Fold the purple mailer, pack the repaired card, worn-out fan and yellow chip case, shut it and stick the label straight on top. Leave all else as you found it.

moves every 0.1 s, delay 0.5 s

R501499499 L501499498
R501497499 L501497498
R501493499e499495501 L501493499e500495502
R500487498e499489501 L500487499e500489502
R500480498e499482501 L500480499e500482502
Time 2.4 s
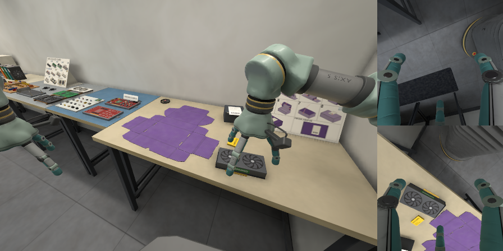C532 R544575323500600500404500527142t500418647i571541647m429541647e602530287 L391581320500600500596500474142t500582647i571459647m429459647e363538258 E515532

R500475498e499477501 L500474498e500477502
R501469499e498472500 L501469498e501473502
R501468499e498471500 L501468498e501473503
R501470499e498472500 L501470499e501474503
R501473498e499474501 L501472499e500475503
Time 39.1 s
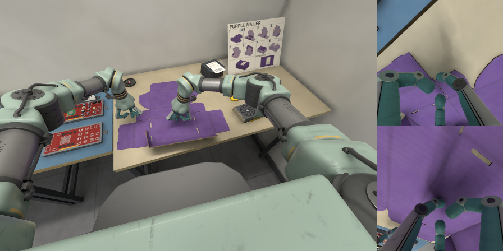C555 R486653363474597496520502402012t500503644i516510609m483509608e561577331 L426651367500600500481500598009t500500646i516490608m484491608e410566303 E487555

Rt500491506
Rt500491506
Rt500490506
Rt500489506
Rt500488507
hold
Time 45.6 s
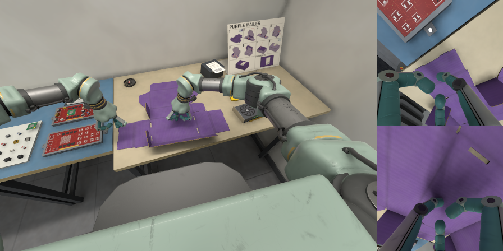C555 R487653363474597496520501402010t500501646i516510609m483509608e560577332 L415642342504600500481500598009t500500647i516490608m484491608e382555286 E487555

hold
hold
Rt500479509
L500500502
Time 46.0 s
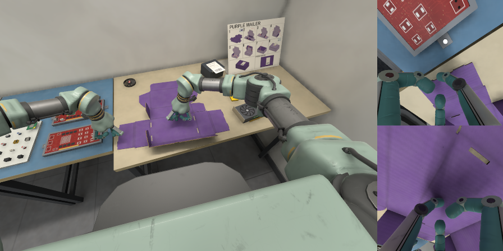C555 R487653363474597496520501402010t500501646i516510609m483509608e561577332 L410650338500600500482500598009t500500647i516490608m484491608e380560282 E487555

hold
hold
L501499501
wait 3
L501503500
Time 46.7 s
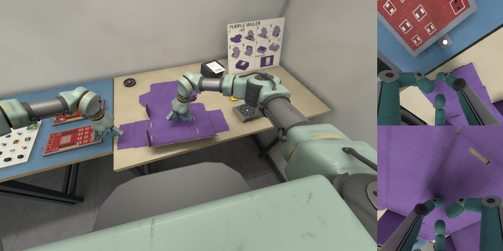C555 R487653363474597496520501402010t500501646i516510609m483509608e560577332 L410651338500600500482500598009t500500647i516490608m484491608e380560283 E487555

L501507499
L501511499
L501511499500500501500
L504508500
L506504501
L509503500
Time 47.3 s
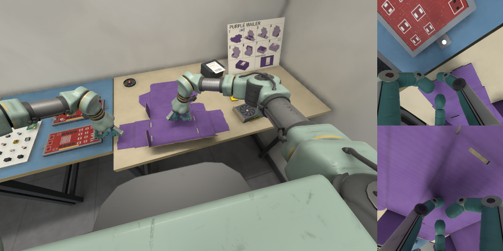C555 R487653363474597496520501402010t500501646i516510609m483509608e560577332 L410651339500600500482500598009t500500647i516490608m484491608e380560283 E487555

L509502500500500499500t500503502
L506500500501500493500
L503497499502500487500t500504503
L501495499503500482500t500505503
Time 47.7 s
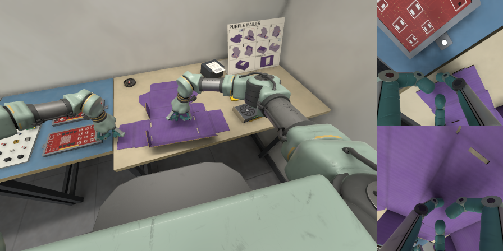C555 R487653364474597496520501402010t500501646i516510609m483509608e560577332 L410654339499600500481500598010t500498646i516490608m484491608e381562284 E487555

L501493500504500481500
L502490501504500480500t500504502
L503487501505500479500t500504502
L505486501505500478500
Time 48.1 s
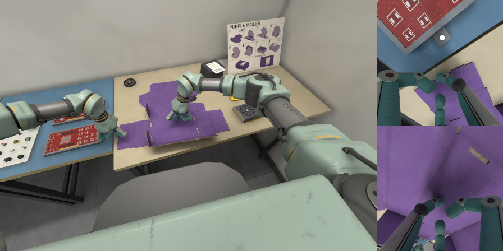C555 R487653364474597496520501402010t500501646i516510609m483509608e560577332 L412654339502600501481500598011t500497645i516490608m484491608e382563284 E487555

L507485502505500478500
L510484503503501486500t500505502
L512483503501501495500
L514482503500501501500
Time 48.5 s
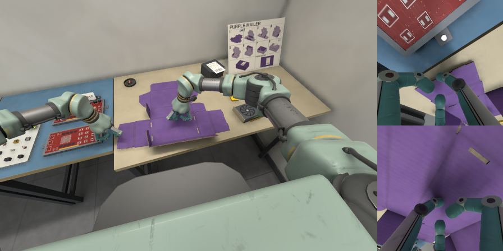C555 R487653364475597496520501402010t500501646i516510609m483509608e561577332 L412652339523597504481501598009t500499647i516490608m484491608e377566277 E487555

L516482503
L519483504500500502500
Rt500479508 L523482505500500502500t500506503
L527483505499500504500e508485516
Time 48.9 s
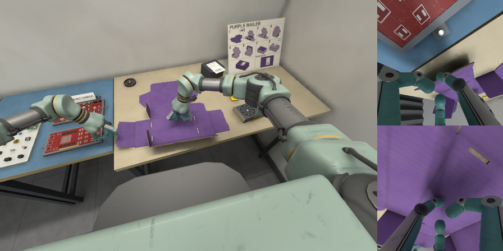C555 R487653364475597496520501402010t500501646i516510609m483509608e561577332 L413647339542590508481500598010t500499646i516490608m484491608e373569271 E487555

L530485506498500507500t500507504e512486520
Rt500479509 L534489506497501511500e519484529
L537493507497501514500
Rt500480509 L540497508496500517500
